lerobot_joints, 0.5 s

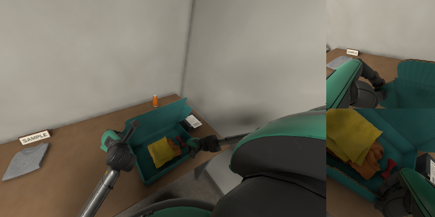R joints 24 83 -79 117 12 -33 74, 289 -328 48, -14 -1 -99, 99 8 -14, 0, tips 16 38 124, 22 52 125, 4 52 125, -13 52 121, -28 49 109. L joints 11 14 -52 121 -35 -88 99, 429 11 255, 51 -30 -81, -72 -67 -21, 0, tips 14 -40 124, 22 -51 126, 7 -53 125, -10 -43 56, -22 -42 51. Torso joints 421. Base. Head -26 41. Camera 78 -37 688, 67 -33 -66, -43 -90 0
{"right_j1.pos": 24.4, "right_j2.pos": 82.8, "right_j3.pos": -78.7, "right_j4.pos": 116.9, "right_j5.pos": 12.0, "right_j6.pos": -32.6, "right_j7.pos": 74.3, "right_grip.pos": 0, "right_thumb_x.pos": 15.8, "right_thumb_y.pos": 38.4, "right_thumb_z.pos": 124.0, "right_index_x.pos": 21.7, "right_index_y.pos": 51.5, "right_index_z.pos": 125.1, "right_middle_x.pos": 4.5, "right_middle_y.pos": 52.1, "right_middle_z.pos": 124.6, "right_ring_x.pos": -12.9, "right_ring_y.pos": 51.5, "right_ring_z.pos": 121.5, "right_little_x.pos": -27.8, "right_little_y.pos": 49.5, "right_little_z.pos": 109.0, "left_j1.pos": 11.2, "left_j2.pos": 14.3, "left_j3.pos": -51.9, "left_j4.pos": 121.2, "left_j5.pos": -34.8, "left_j6.pos": -88.1, "left_j7.pos": 99.0, "left_grip.pos": 0, "left_thumb_x.pos": 14.2, "left_thumb_y.pos": -40.2, "left_thumb_z.pos": 124.0, "left_index_x.pos": 21.8, "left_index_y.pos": -51.4, "left_index_z.pos": 125.8, "left_middle_x.pos": 6.6, "left_middle_y.pos": -53.3, "left_middle_z.pos": 124.6, "left_ring_x.pos": -9.8, "left_ring_y.pos": -42.6, "left_ring_z.pos": 55.7, "left_little_x.pos": -22.0, "left_little_y.pos": -41.6, "left_little_z.pos": 50.9, "t1.pos": 420.7, "forward.pos": 0.0, "left.pos": 0.0, "turn_left.pos": 0.0, "pan.pos": -25.7, "tilt.pos": 41.2}

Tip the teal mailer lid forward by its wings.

{"right_j1.pos": 24.4, "right_j2.pos": 81.5, "right_j3.pos": -78.1, "right_j4.pos": 116.9, "right_j5.pos": 11.4, "right_j6.pos": -34.9, "right_j7.pos": 76.5, "right_grip.pos": 0, "right_thumb_x.pos": 18.6, "right_thumb_y.pos": 57.9, "right_thumb_z.pos": 115.9, "right_index_x.pos": 20.6, "right_index_y.pos": 43.9, "right_index_z.pos": 122.0, "right_middle_x.pos": 4.7, "right_middle_y.pos": 47.6, "right_middle_z.pos": 122.4, "right_ring_x.pos": -12.3, "right_ring_y.pos": 48.1, "right_ring_z.pos": 119.9, "right_little_x.pos": -26.4, "right_little_y.pos": 48.7, "right_little_z.pos": 108.9, "left_j1.pos": 13.5, "left_j2.pos": 14.6, "left_j3.pos": -50.9, "left_j4.pos": 119.0, "left_j5.pos": -31.5, "left_j6.pos": -85.8, "left_j7.pos": 98.3, "left_grip.pos": 0, "left_thumb_x.pos": 19.0, "left_thumb_y.pos": -67.0, "left_thumb_z.pos": 111.1, "left_index_x.pos": 19.7, "left_index_y.pos": -37.3, "left_index_z.pos": 119.6, "left_middle_x.pos": 5.4, "left_middle_y.pos": -42.3, "left_middle_z.pos": 119.1, "left_ring_x.pos": -9.9, "left_ring_y.pos": -42.0, "left_ring_z.pos": 55.9, "left_little_x.pos": -21.7, "left_little_y.pos": -41.6, "left_little_z.pos": 50.9, "t1.pos": 420.9, "forward.pos": 0.0, "left.pos": -0.1, "turn_left.pos": 0.0, "pan.pos": -25.8, "tilt.pos": 41.2}
